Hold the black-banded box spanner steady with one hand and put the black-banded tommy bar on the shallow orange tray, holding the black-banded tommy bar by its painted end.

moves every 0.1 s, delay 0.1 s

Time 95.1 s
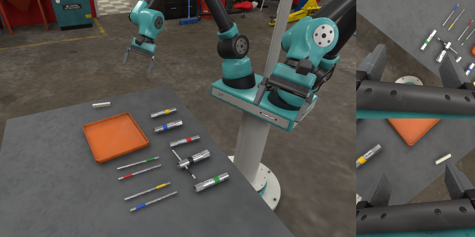C537 R460610487465584459407463503094 L564591378459580457419490558094

hold
R502501495499500501500 L498502501
R506503486497500503500 L496504503500501500500
R511505474493499505500 L494508506500502499500
R516506463489497506500 L492510508500503499500
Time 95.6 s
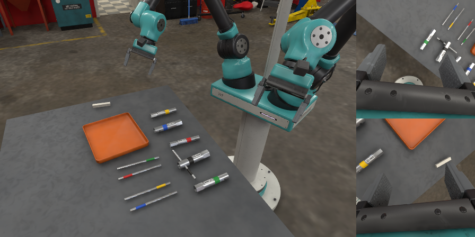C537 R462612481462580455409459504094 L562593379459581458420490559094

R520507457487496505500 L489513510500504499500
R522508455486494503500 L488515512499505499500
R521508456485493500500 L486518514499505499500
R521509456485492497500 L484520514500505499500
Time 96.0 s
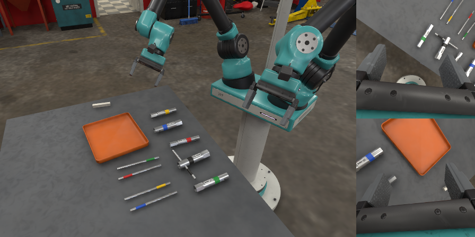C537 R471615462463567436410456506094 L557600384458581459424493565094

R519508464487492497492 L486517512500505499494
R513505478492494497500 L492510508
R507502487496496497500 L495506505500502500500
R504501490498497497500 L496505504
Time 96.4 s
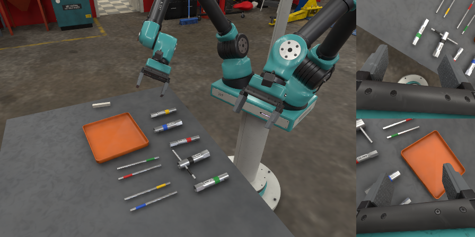C537 R477617451472559424408461503086 L553605388456581461427493568088

R504502490498496497500 L496505504500501500500
R505502490498496497500 L497505504500502500500
R505502490498497498500 L496505503500502500500
R506502490497498498492 L496505503500502499494
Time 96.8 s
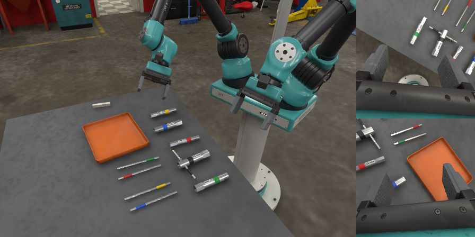C537 R479618446478557421407464499086 L551607390456581462429494570088

R509504483496495495500 L493510507500502499500
R515507472495490492487 L488516512500504499490
R520509464495487490500 L485521514500506499500
R521509464496487489493 L484520515499506499494
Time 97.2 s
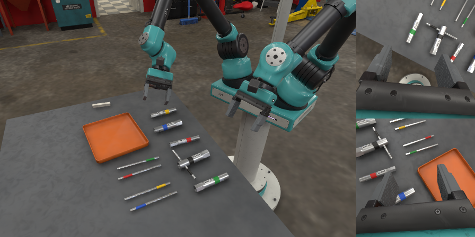C537 R485621435495553416404474489069 L546613394455582465433495574076

R522509464499487488500 L485521514499505499500
R521510464501486489492 L485521514500505499494
R521511464504486490500 L485522514500506499500
R520511466507487490493 L484522515500506499494
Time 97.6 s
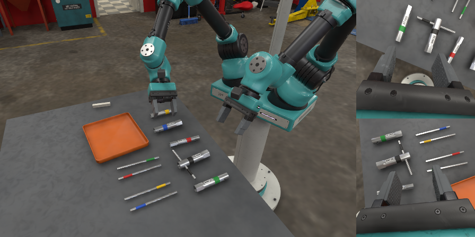C537 R493625421518553417405488472054 L541621400454583467438497578064

R521512465510488491500 L485522514500506499500
R520513466512489493496 L486522514500506499500
R520514466514490496500 L487521512499505499500
R518514467515492498500 L488519511499505499500
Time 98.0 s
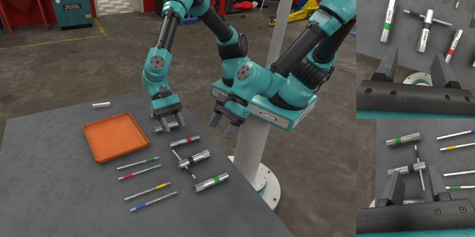C537 R503631405541563434412508453043 L534632407453583470445499584058

R517514469516494500500 L491515509500504499500
R516515471517496502500 L493512507500503499497
R513513475514498503500 L495509505
R509509482510500503500 L496506503500502500500
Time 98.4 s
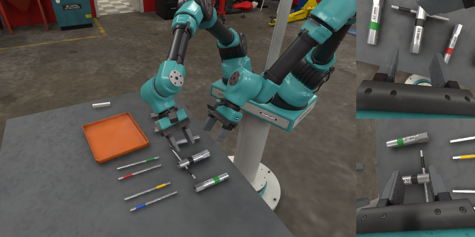C537 R510637392544577454415518450043 L530638410453584472449500586055

R505504490506501502500 L498504502
hold
R500500500 L500500500
hold
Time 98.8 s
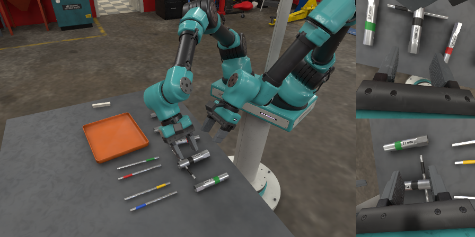C537 R511638390542581458415519452043 L530639410453584473451500587055

R500500500500500500479 L500500500500500500490
R501506497 L498508499
R502516494 L494522497
R504525492 L491534495
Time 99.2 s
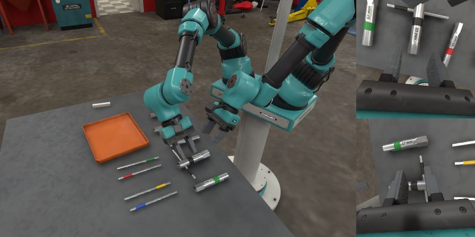C537 R512641388542581458415519452022 L529643410453584473451500587045

R505529492 L491539495
R505528493 L492535496
R504522495 L495525497500500500460
R503515497 L497513498500500500460
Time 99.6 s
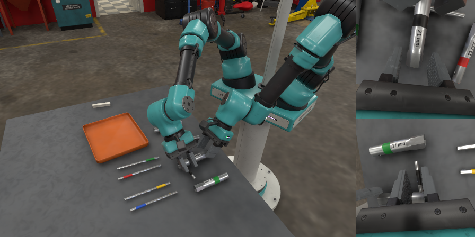C537 R514652385542581458415519452022 L525657408453584473450500587043

R502511498 L499505499500500500460
R501506499 L500501500500500500466
hold
R500500500500500500477
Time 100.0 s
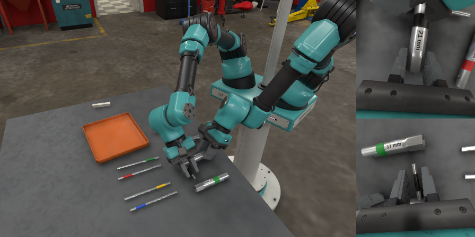C537 R514655385542580458415519452022 L525658408453584473450500587029

hold
hold
hold
hold
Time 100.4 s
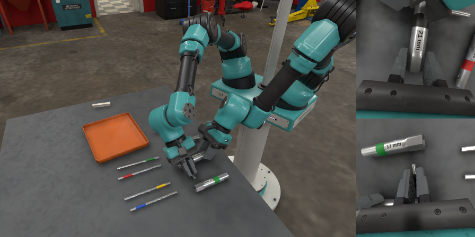C537 R514655385542580458415519452007 L525658408453584473451500587029

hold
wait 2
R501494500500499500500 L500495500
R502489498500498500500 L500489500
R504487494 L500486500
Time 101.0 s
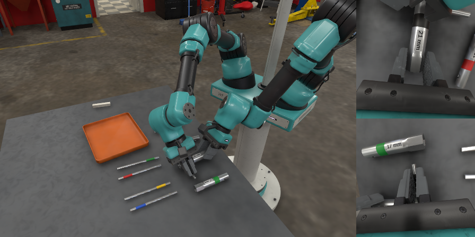C537 R515654385542580458415519451007 L525657408453584473450500587029

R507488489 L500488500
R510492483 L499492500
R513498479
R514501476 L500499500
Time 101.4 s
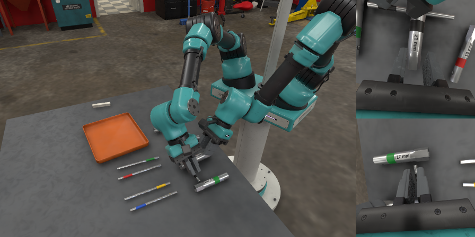C537 R518650379543581459416519450001 L525653408453584473451500587030

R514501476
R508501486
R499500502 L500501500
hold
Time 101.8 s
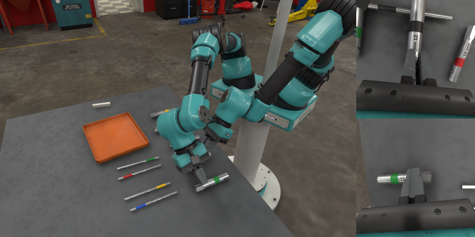C537 R522650372543581459416519450000 L525652408453584473451500587000

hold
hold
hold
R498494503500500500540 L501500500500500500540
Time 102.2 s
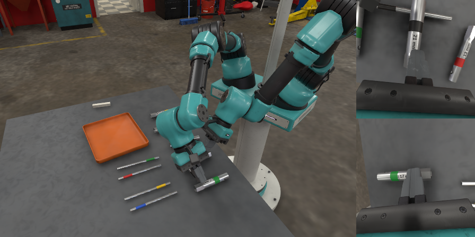C537 R522650373543580459416519450000 L525652408453584473451500587000

R495487508500500500540 L502499500500500500540
R490480515500500500540 L503499500500500500540
R487479520500500500535 L503499500500500500540
R485481523 L503499501500500500534
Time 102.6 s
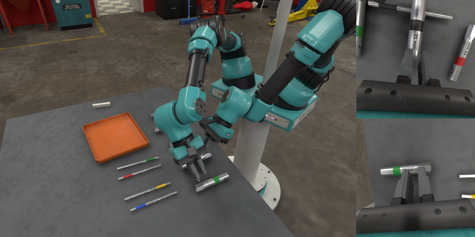C537 R519644378543580459416519450022 L526652408453584473451500587023

R485487523 L503499501
R488492518 L503499501
R493496512 L503499500
R496498506
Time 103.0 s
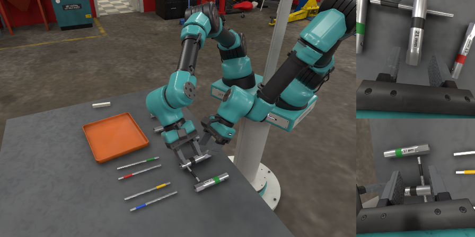C537 R513639386543580459415519450043 L527652408453584473451500587052

R498499502
hold
hold
R504510495501499500479 L499505500500499500493
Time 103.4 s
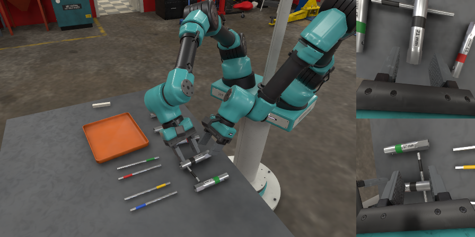C537 R512638387543580459416519450043 L528651408453584473451500587052

R508520490 L498510499500498500500
R510527489 L497513498500498500500
R508527492 L497513498
R506525494 L498511498500499500500
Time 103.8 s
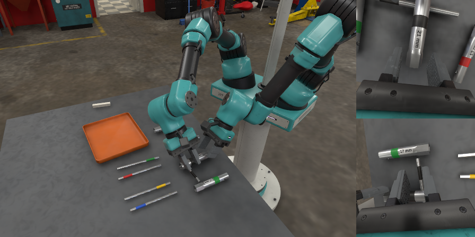C537 R516647384543581460416520449022 L527656408453584472448500586045

R504519496 L498508499500499500460
R503513498 L499504499500500500460
R502508499 L500501499500500500464
R501504499
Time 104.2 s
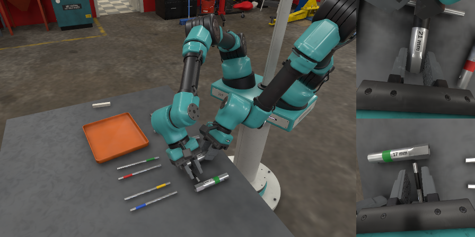C537 R517655382543581460416520449022 L526659407454584471448500585029

hold
hold
R500500500500499501478
hold
R500500500500500500500
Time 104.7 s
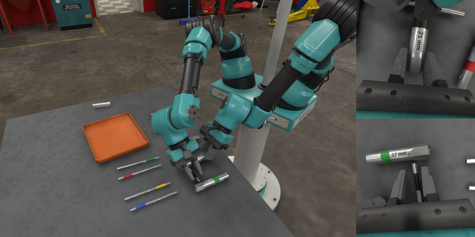C537 R517655382543581460416519449013 L526659407454584471448500585029

hold
hold
hold
R501495500500499500500 L500494500
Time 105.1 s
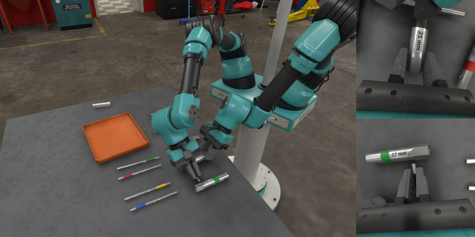C537 R517655382543581460416519449007 L526659407454584471448500585029

R502490498500498500500 L500489500
R504486495 L500486501
R507488491 L500487501
R510493485 L500491501
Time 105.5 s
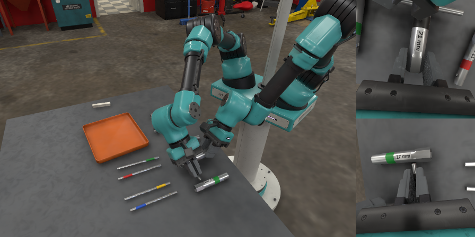C537 R519651381544581461417519448007 L526654407454584472448500585029

R512498480
R513500478
R514500478
R514500478
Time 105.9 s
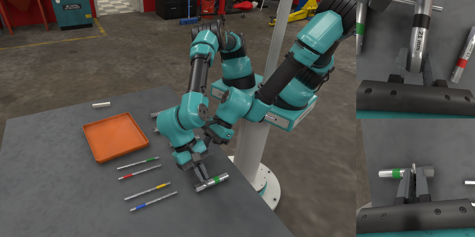C537 R524650372544581461417519448007 L526653407454584471448500585029

R513500480
R510501485
R508500488 L500500500
R504496492 L500506499
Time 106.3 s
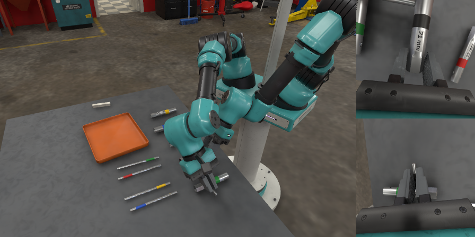C537 R529650365544581461417519447007 L526653407454584471448500585029

R502491496 L500512499
R499484500 L500513500
R499481501 L500510501
R499487501 L500505500
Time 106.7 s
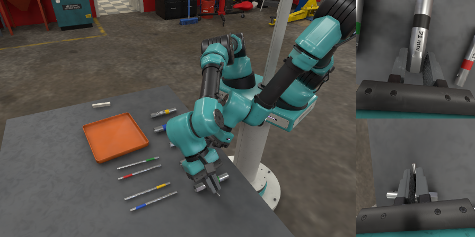C537 R530645363543581461417519448007 L526658407454584471448500585029

hold
L500500500
hold
R499500501
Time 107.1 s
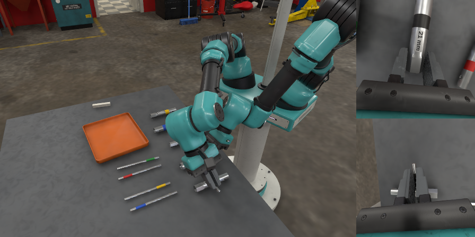C537 R530643363544581461417519448007 L526659407454584471448500585029

R490498504500502500500
R478496507500505501500
R464494511499507502500
R455493515499509503500
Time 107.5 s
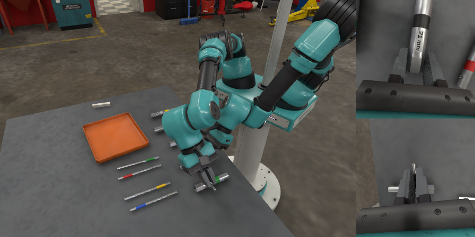C537 R523642365541581459415518451007 L526659407454584471448500585029

R449492518499511503500
R448492520499511503500
R449494521499511503500
R450494522499511503500
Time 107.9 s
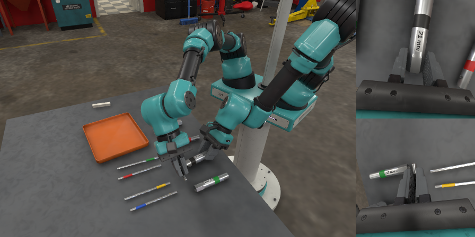C537 R504639372532582452408514463007 L526659407454584471448500585029

R450495524499511503500
R450496526499511503500
R452498528499511503500
R453500530499511503500
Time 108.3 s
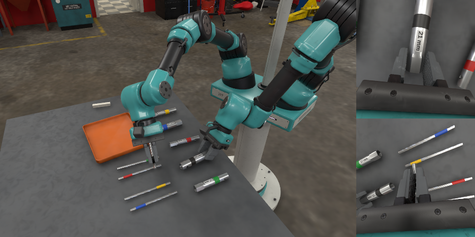C537 R480637384519582446402509481007 L526659407454584471448500585029

R456502533499511503500
R458503535500511503500
R460505538500511503500
R462507540499511502500
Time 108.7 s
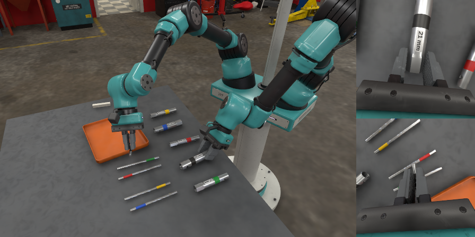C537 R460638399506582443400505497007 L526659407454584471448500585029

R463508541499512503500
R465509540499511503500
R467515537499511503500
R470521532499510502500
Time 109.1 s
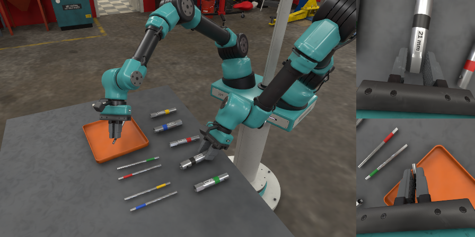C537 R446641414494581441401502512007 L526659407454584471448500585029

R482526518500506501500
R492525505
R498521498
R499514499
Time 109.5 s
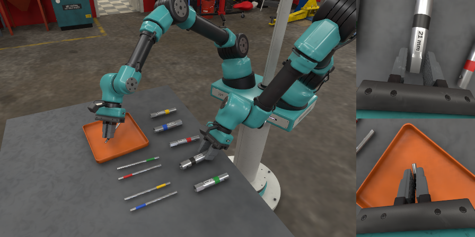C537 R438652422487580441402500521007 L526659407454584471448500585029

R500507499
hold
hold
hold
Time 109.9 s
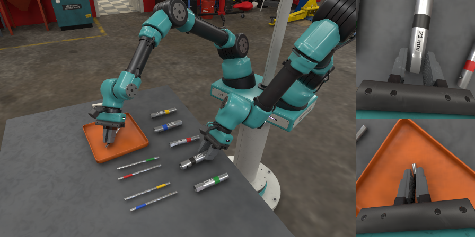C537 R437655422487580441402500522007 L526659407454584471448500585029

R501500500500500500513
hold
hold
hold
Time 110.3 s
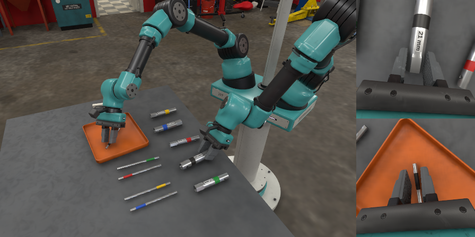C537 R438655422487580441402500522020 L526659407454584471448500585029

R500494501500500500516
R500485503
R502474506
R506464509
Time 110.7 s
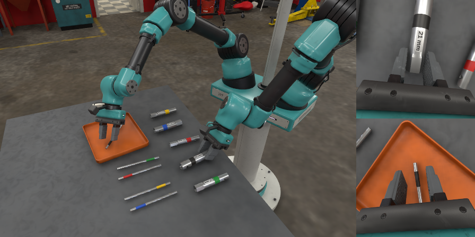C537 R438649423487580441402500522036 L526659407454584471448500585029

R512460514 L500500500500500500524
R519463519
R520472519
R517481515
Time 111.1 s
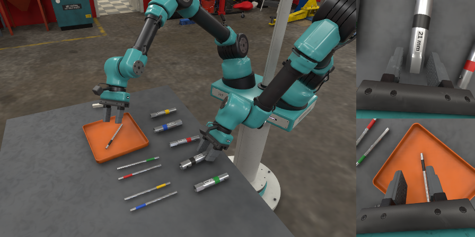C537 R444635430487580441402500522036 L526659407454584471448500585046

R510491509
R505497503
R501500500 L500495501
L502486501
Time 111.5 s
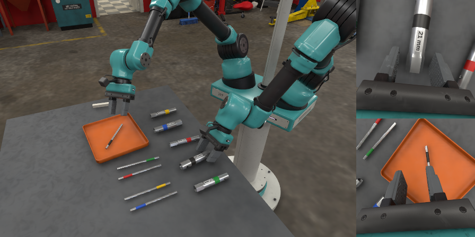C537 R448631433487580441402500522036 L526658407454584471448500585053

L505474504
L510463507
L515460512
L521464516
